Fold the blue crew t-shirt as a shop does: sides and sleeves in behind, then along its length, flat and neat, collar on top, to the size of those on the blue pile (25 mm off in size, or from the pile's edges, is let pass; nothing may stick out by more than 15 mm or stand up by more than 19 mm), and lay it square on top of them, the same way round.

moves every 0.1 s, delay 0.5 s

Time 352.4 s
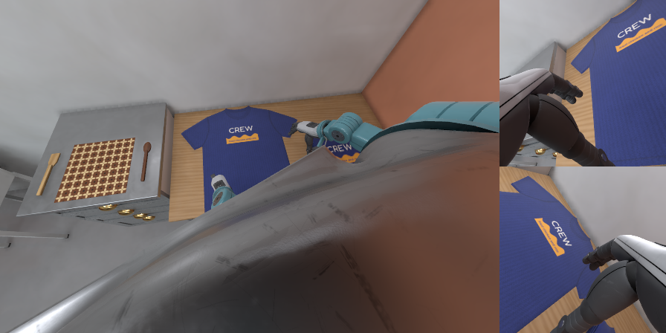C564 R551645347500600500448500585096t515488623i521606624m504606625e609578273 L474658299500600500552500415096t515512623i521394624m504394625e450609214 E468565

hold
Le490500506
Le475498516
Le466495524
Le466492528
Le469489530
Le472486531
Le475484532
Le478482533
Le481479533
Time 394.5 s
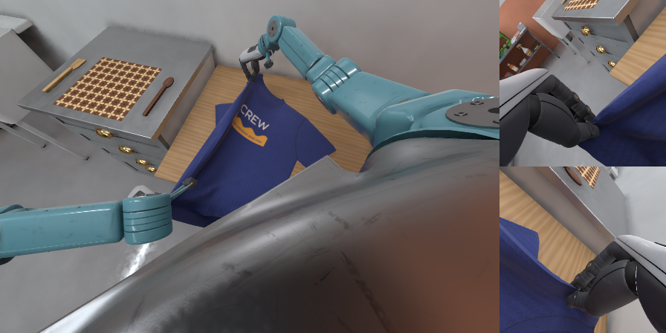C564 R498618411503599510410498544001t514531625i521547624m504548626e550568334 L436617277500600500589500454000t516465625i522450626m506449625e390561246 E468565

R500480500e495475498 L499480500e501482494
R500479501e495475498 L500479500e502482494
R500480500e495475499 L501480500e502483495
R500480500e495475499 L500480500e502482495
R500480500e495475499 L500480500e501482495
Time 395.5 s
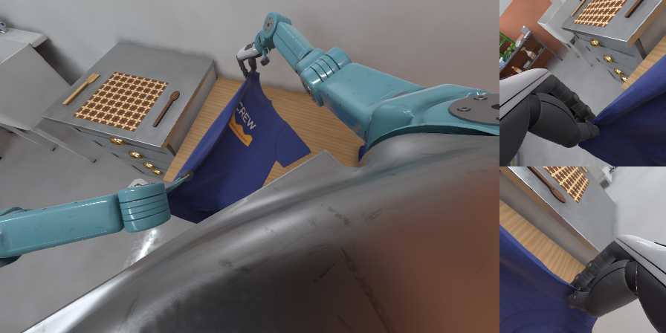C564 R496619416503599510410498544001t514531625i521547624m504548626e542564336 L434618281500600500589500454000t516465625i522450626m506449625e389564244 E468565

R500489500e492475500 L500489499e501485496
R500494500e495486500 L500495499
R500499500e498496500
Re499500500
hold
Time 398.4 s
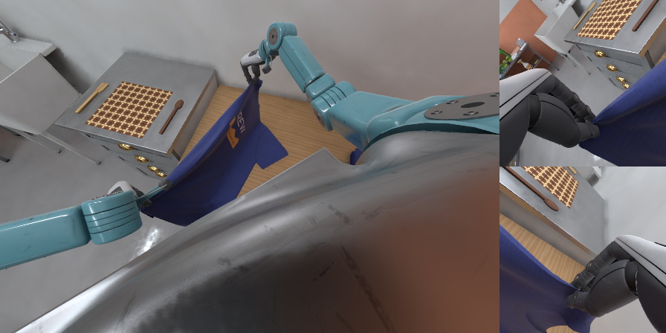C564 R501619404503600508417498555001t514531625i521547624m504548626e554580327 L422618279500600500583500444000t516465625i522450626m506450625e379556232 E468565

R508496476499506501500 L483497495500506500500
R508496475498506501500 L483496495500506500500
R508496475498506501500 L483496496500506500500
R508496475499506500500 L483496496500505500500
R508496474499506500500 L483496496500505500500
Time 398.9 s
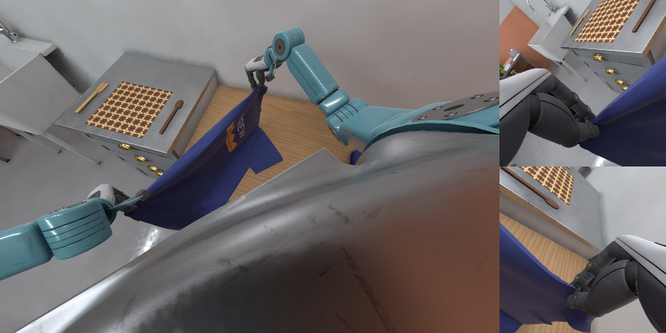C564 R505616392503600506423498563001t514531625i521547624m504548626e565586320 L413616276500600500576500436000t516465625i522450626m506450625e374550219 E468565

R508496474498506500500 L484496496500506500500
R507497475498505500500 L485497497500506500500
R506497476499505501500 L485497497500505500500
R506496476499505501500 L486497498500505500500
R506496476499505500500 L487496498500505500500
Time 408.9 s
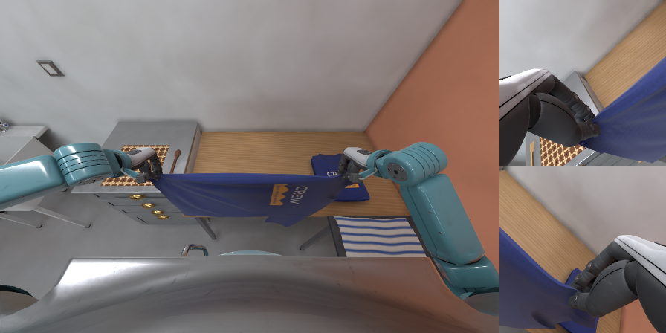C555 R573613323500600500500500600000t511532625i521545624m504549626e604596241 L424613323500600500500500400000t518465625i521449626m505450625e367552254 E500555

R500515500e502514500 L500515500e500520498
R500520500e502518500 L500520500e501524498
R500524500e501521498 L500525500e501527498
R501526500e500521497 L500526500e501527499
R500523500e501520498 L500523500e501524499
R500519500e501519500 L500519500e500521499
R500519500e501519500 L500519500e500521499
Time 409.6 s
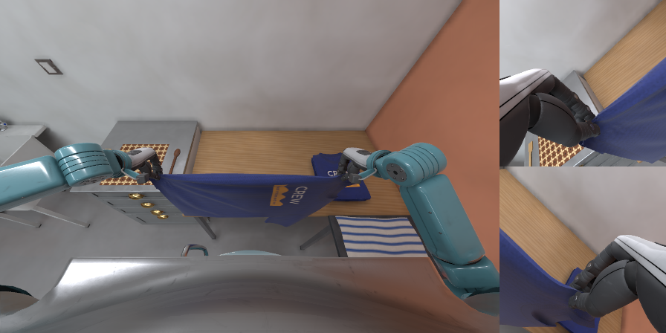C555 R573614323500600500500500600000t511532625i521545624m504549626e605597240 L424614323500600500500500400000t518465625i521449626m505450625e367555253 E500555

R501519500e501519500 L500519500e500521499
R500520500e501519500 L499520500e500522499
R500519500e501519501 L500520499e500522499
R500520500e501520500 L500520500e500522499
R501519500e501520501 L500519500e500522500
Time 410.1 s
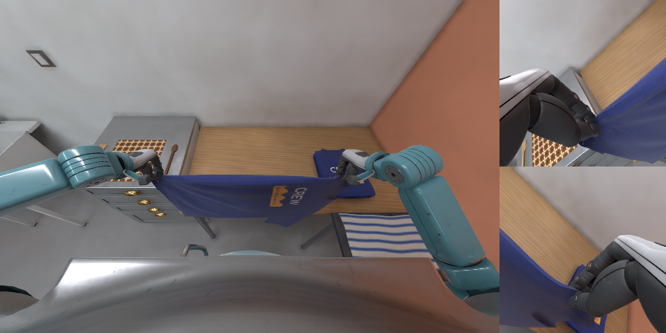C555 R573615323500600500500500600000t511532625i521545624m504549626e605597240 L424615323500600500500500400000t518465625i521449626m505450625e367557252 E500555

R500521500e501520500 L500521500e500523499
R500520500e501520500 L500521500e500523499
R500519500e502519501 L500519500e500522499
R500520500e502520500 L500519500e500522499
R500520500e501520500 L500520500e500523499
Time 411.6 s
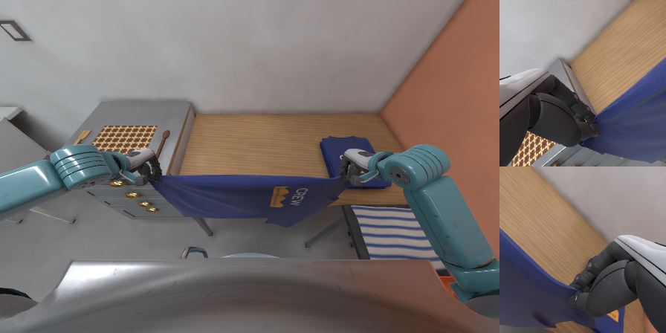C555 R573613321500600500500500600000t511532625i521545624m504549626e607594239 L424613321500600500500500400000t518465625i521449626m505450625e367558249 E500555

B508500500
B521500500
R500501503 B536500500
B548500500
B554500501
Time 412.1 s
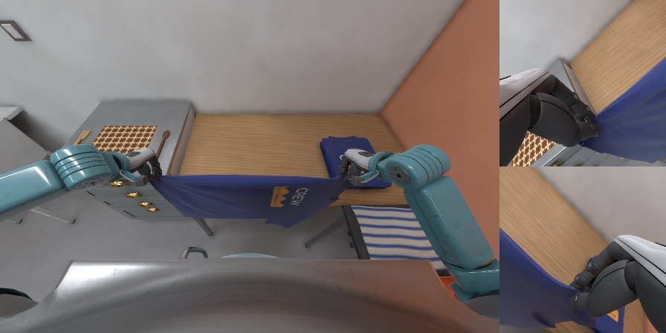C555 R573613321500600500500500600000t511532625i521545624m504549626e607595239 L424613322500600500500500400000t518465625i521449626m505450625e368559249 E500555

B555500501
B550500500
B540500500
B527500500
B512500500
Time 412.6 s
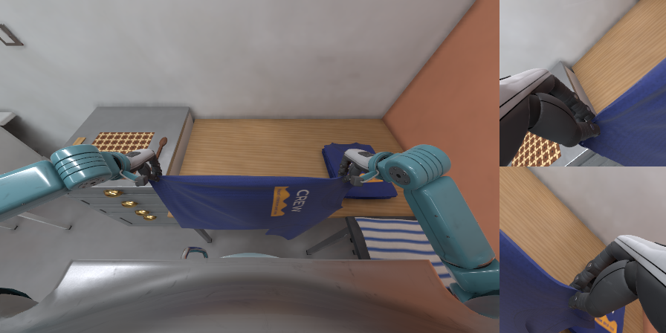C555 R573613321500600500500500600000t511532625i521545624m504549626e607595239 L424613321500600500500500400000t518465625i521449626m505450625e368559249 E500555

hold
hold
hold
hold
hold
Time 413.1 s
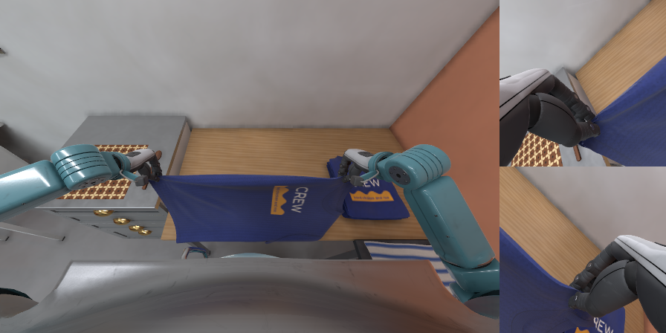C555 R573613321500600499500501600000t511532625i521545624m504549626e607594238 L424613321500600499500499400000t518465625i521449626m505450625e368559248 E500555

hold
hold
hold
hold
hold
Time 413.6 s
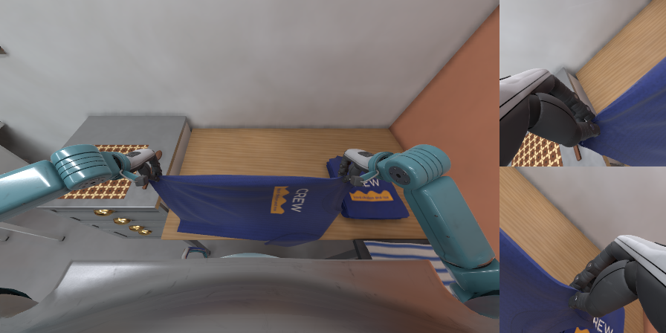C555 R573613321500600500500500600000t511532625i521545624m504549626e607595239 L424613321500600500500500400000t518465625i521449626m505450625e368559249 E500555

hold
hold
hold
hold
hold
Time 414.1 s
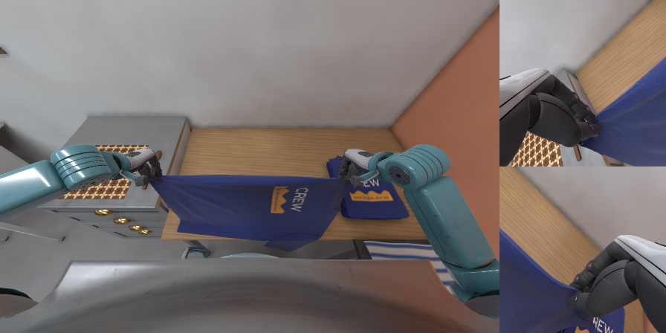C555 R573613321500600500500500600000t511532625i521545624m504549626e607595239 L424613321500600500500500400000t518465625i521449626m505450625e368559249 E500555

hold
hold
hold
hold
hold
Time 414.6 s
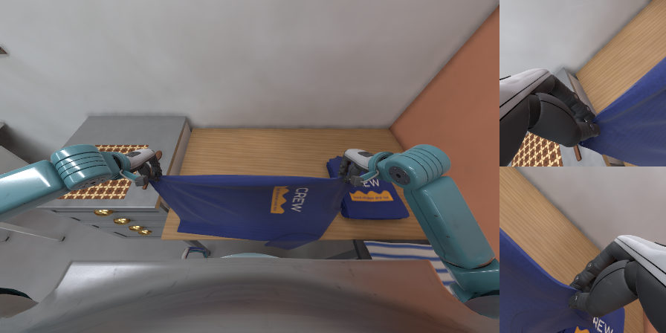C555 R573613321500600500500500600000t511532625i521545624m504549626e607595239 L424613322500600500500500400000t518465625i521449626m505450625e368559249 E500555

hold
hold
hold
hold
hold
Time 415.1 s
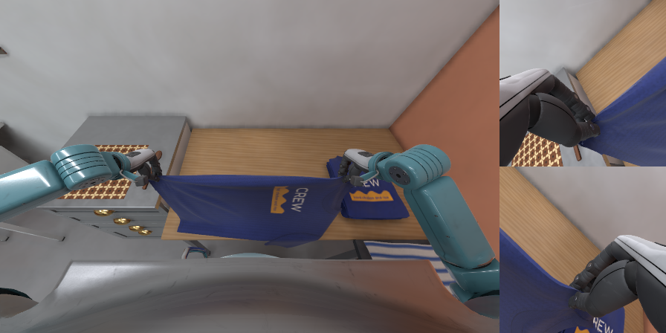C555 R573613321500600500500500600000t511532625i521545624m504549626e607595239 L424613322500600500500500400000t518465625i521449626m505450625e368559249 E500555

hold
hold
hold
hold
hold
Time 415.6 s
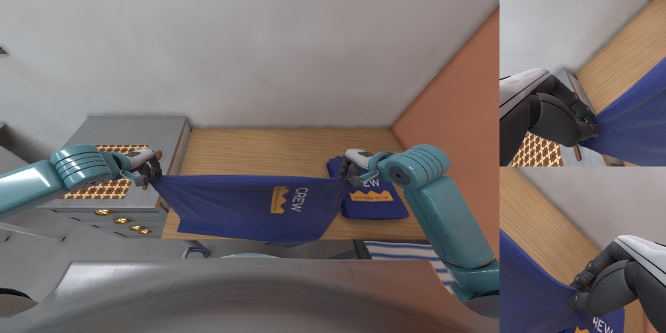C555 R573613321500600500500500600000t511532625i521545624m504549626e607595239 L424613322500600500500500400000t518465625i521449626m505450625e368559249 E500555

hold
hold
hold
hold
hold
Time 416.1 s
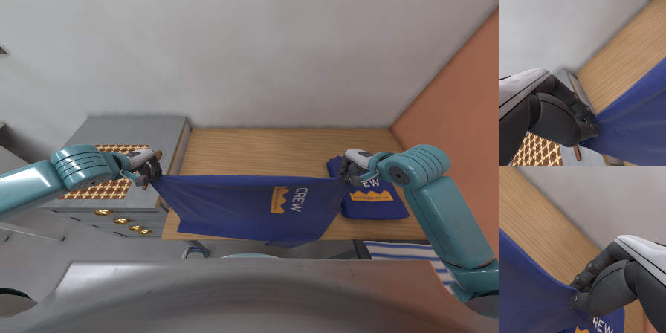C555 R573613321500600500500500600000t511532625i521545624m504549626e607595239 L424613322500600500500500400000t518465625i521449626m505450625e368559249 E500555

R500504502 L500504502
R500508504 L500508504
R500510506 L500510506
R500510506 L500510506
R500511506 L500511506
R500512507 L500512507
R500513508 L500513507
R500514508 L499514508
R500514508 L500515508
R500515508 L500515509
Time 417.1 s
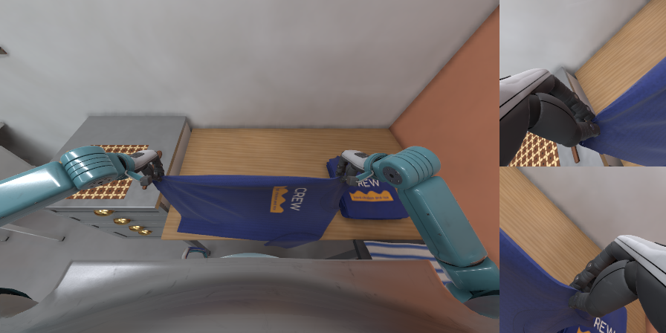C555 R573618323500600500500500600000t511532625i521545624m504549626e605596239 L424618324500600500500500400000t518465625i521449626m505450625e369563251 E500555

R500516509 L500516509
R500516510 L499516510
R500516511 L499517511
R500516512 L500516512
R501516513 L500516513
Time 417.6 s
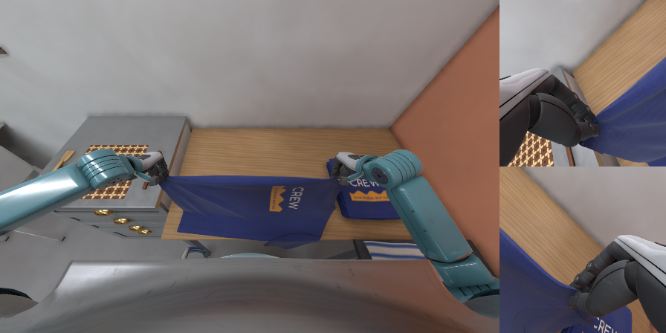C555 R573625328500600500500500600000t511532625i521545624m504549626e603597240 L424625328500600500500500400000t518465625i521449626m505450625e372568252 E500555

R501516513 L500516514
R500516514 L500515515
R500515515 L499515516
R500515516 L499515516
R500515516 L500515516
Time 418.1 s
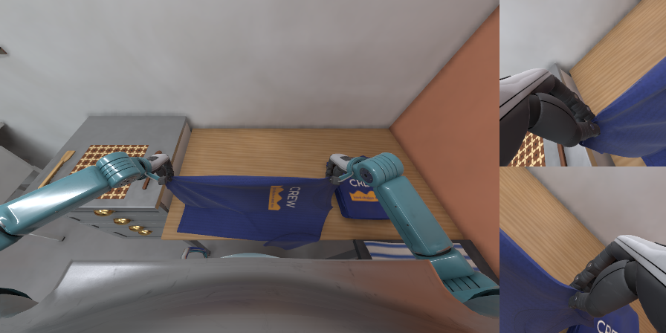C555 R573634333500600500500500600000t511532625i521545624m504549626e599599243 L424634334500600500500500400000t518465625i521449626m505450625e376574255 E500555

R501514516 L500514516
R500514515 L500514515
R500515515 L500515515
R500514515 L500514515
R500514514 L500514515
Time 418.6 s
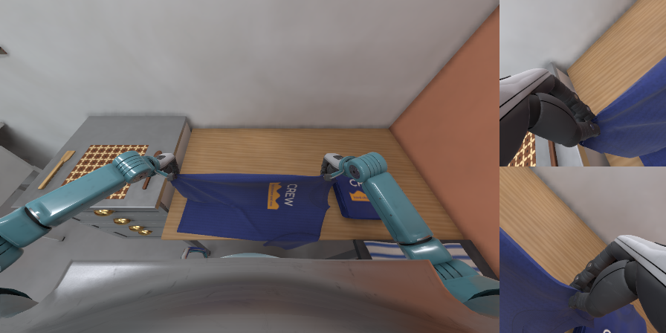C555 R573642341500600499500501600000t511532625i521545624m504549626e595601249 L424642342500600500500500400000t518465625i521449626m505450625e382580260 E500555

R501513514 L500513514
R501513514 L499513513
R500512513 L499512513
R500511512 L500512513
R500511511 L500511512
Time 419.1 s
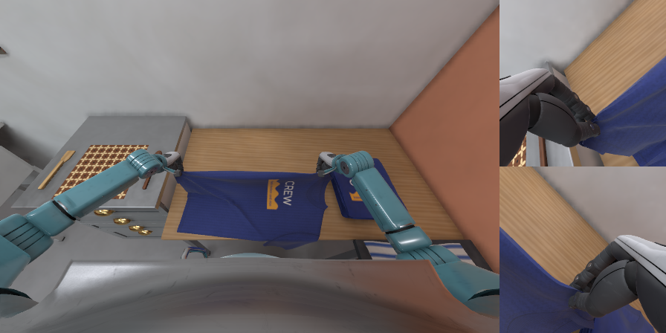C555 R573650349500600499500501600000t511532625i521545624m504549626e591601256 L424650350500600500500500400000t518465625i521449626m505450625e388584265 E500555

R501511511 L500510511
R501510510 L500509510
R500509509 L500509509
R500508509 L500509509
R500508509 L499508509
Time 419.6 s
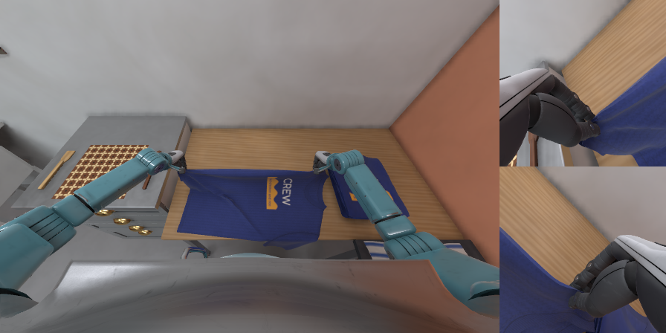C555 R573657356500600500500500600000t511532625i521545624m504549626e587600262 L424657357500600500499500400000t518465625i521449626m505450625e395587270 E500555

R500506508 L500507507
R500504504 L500504505
hold
hold
hold
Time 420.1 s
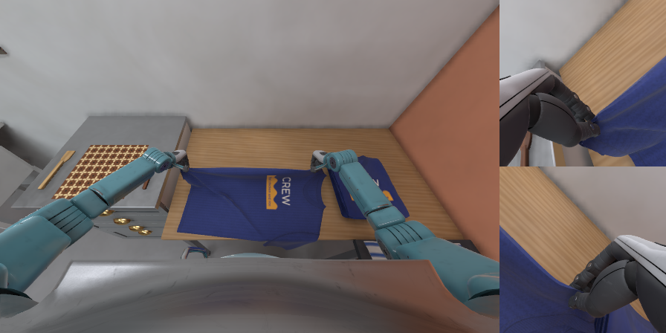C555 R573662362500600500500500600000t511532625i521545624m504549626e584599268 L424662363500600500500500400000t518465625i521449626m505450625e400588275 E500555

hold
hold
hold
hold
R500499500e502504499 L499499500e495500501
Re503507499 Le493503500
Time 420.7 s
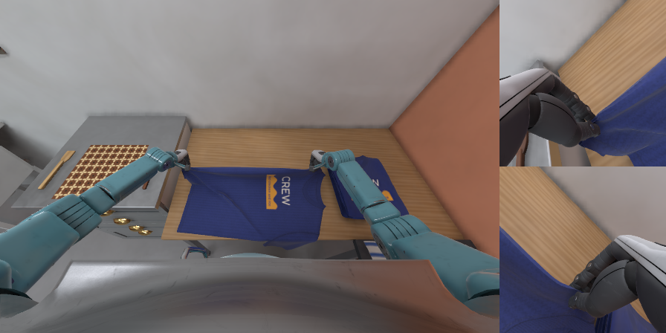C555 R573663363500600500500500600000t511532625i521545624m504549626e583599269 L424663364500600500500500400000t518465625i521449626m505450625e402588276 E500555

Re503509499 Le493506499
Re504510499 Le494507499
Re504511499 Le493508499
Re505513499 Le492509499
Re505515499 Le491510499
Re505516499 L500499500e491512499
Re506517500 Le491513499
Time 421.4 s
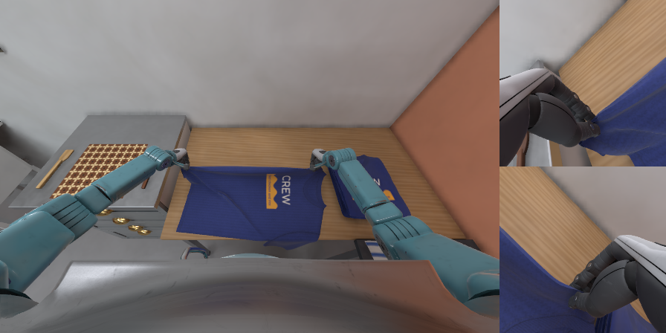C555 R573660363500600500500500600000t511532625i521545624m504549626e584599268 L424660364500600500500500400000t518465625i521449626m505450625e399587276 E500555

Re506518500 Le491513500
R500499501e506519501 Le490513500
Re506519502 Le491514501
Re506519502 Le491514501
R500499500e506519502 Le492514501
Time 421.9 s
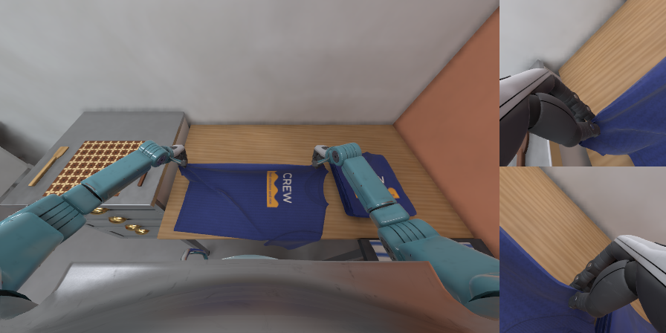C555 R573652362500600500500500600000t511532625i521545624m504549626e587599267 L424652363500600500500500400000t518465625i521449626m505450625e395585274 E500555

Re506519503 Le492514501
Re506519504 Le492514502
Re505519504 Le492514502
Re505518505 Le493514502
Re505517505 Le493514503
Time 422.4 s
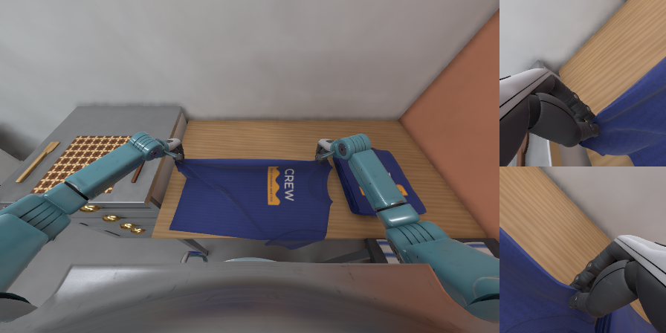C555 R573641360500600500500500600000t511532625i521545624m504549626e590598266 L424641361500600500500500400000t518465625i521449626m505450625e390581273 E500555

Re505517506 Le494514503
Re504518506 Le494514503
Re504518506 Le494514504
Re505517507 Le494514504
R501500500e505517508 Le494513504
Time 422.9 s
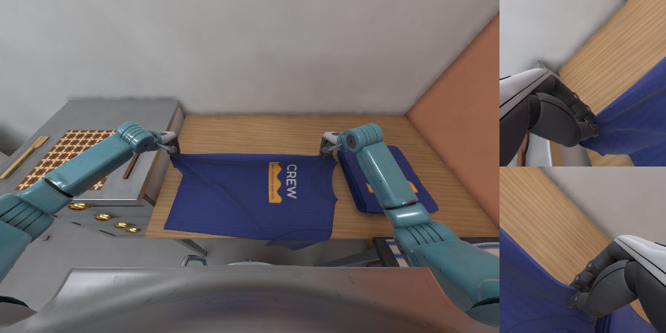C555 R573629358500600500500500600000t511532625i521545624m504549626e593597265 L424629359500600500500500400000t518465625i521449626m505450625e386577271 E500555

Re504517508 Le495514505
R500500500e503515508 L500501500e496512504
Re502511506 Le497509503
R500501500e502509505 Le498507503
Re502507504 Le498506503
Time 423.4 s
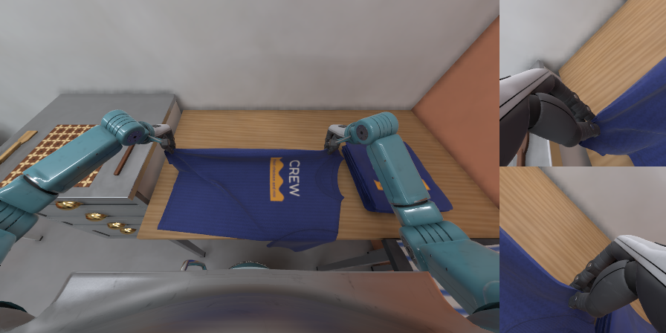C555 R573618355500600500500500600000t511532625i521545624m504549626e595595266 L424618356500600500500500400000t518465625i521449626m505450625e383573270 E500555

hold
Re501504503 L500501500e499504501
hold
hold
hold
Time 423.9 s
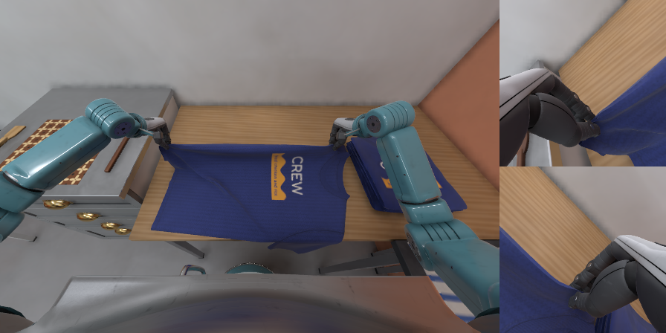C555 R573610352500600500500500600000t511532625i521545624m504549626e596592266 L424610353500600500500500400000t518465625i521449626m505450625e381570269 E500555

hold
hold
hold
hold
hold
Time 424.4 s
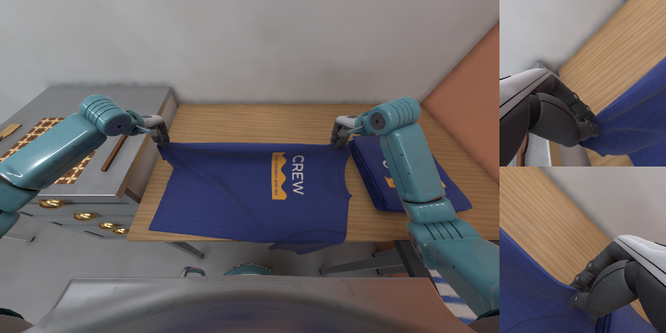C555 R573608351500600500500500600000t511532625i521545624m504549626e597591266 L424608352500600500500500400000t518465625i521449626m505450625e381569269 E500555

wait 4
R500502503 L500502503
R500504506 L500504507
R500505508 L500505509
R500506509 L500506509
R500507509 L500506509
R500507510 L499507509
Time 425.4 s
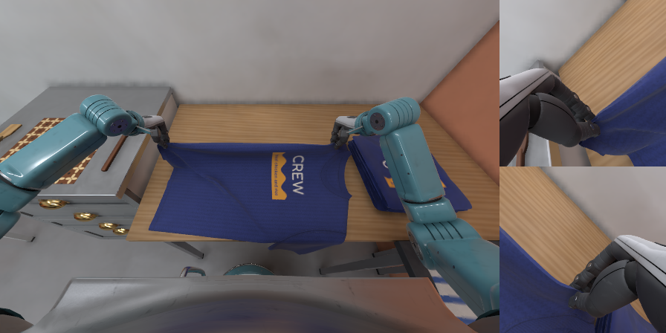C555 R573608351500600500500500600000t511532625i521545624m504549626e596592267 L424608352500600500500500400000t518465625i521449626m505450625e381569269 E500555

R501507511 L500508510
R501508511 L500509511
R500510511 L500510511
R500511511 L500510511
R500511511 L499511511
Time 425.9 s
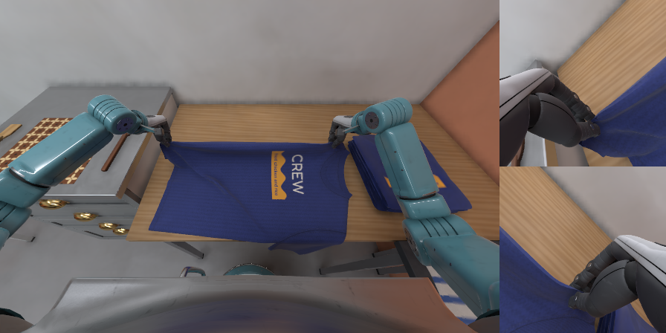C555 R573611356500600500500500600000t511532625i521545624m504549626e595591269 L424611357500600500500500400000t518465625i521449626m505450625e384571272 E500555

R500511511 L500511512
R500512512 L500512512
R500512512 L500512512
R501511512 L499512512
R501511512 L500512512
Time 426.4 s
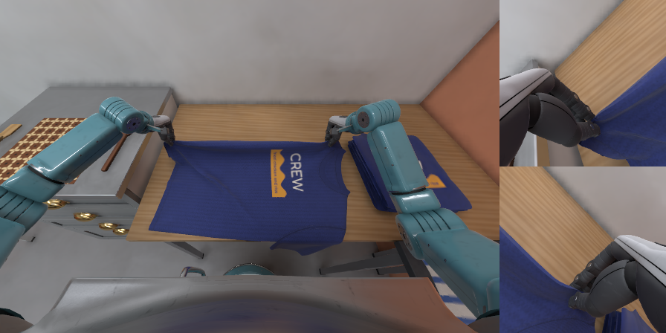C555 R573616362500600499500501600000t511532625i521545624m504549626e592591272 L424616363500600500499500400000t518465625i521449626m505450625e388573275 E500555

R500512512 L500512512
R500512512 L500512512
R501511511 L499511511
R500511511 L499510511
R500510511 L500510511
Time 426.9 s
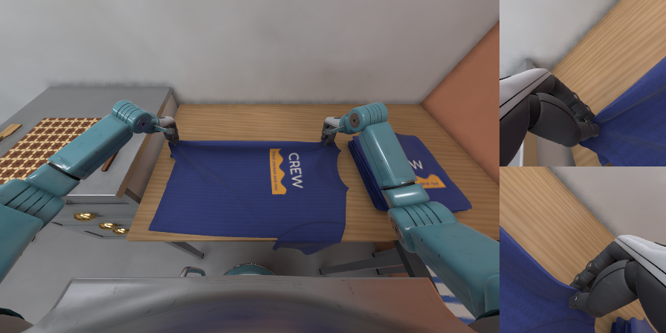C555 R574622368500600499500501600000t511532625i521545624m504549626e589590276 L424622369500600500499500400000t518465625i521449626m505450625e393575279 E500555

R500509510 L500510510
R501508510 L500508510
R500507510 L500506510
R500506510 L500506510
R500505509 L500506509
